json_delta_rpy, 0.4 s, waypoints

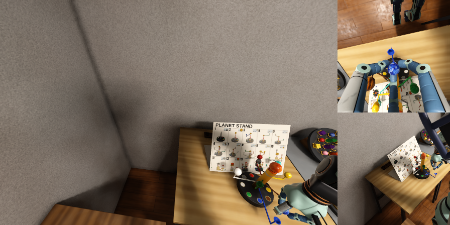R 245 -176 185, 0 1 -100, 67 74 0, 23, tips 0 -19 147, 17 10 146, -17 10 146. Base. Camera 57 221 733, 79 10 -61, 12 -99 0

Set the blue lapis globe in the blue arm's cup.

{"arm": {"position": {"x": -13.0, "y": -5.8, "z": -13.2}, "rotation": {"roll": -0.5, "pitch": 0.2, "yaw": -2.1}, "grip": 0.06, "thumb": {"thumb_x": 0.0, "thumb_y": 4.4, "thumb_z": -1.6}, "index": {"index_x": -3.8, "index_y": -2.3, "index_z": -1.7}, "middle": {"middle_x": 5.3, "middle_y": -4.4, "middle_z": -2.4}}, "base": {"forward": 0.0, "left": -0.1, "turn_left": 0.0}}
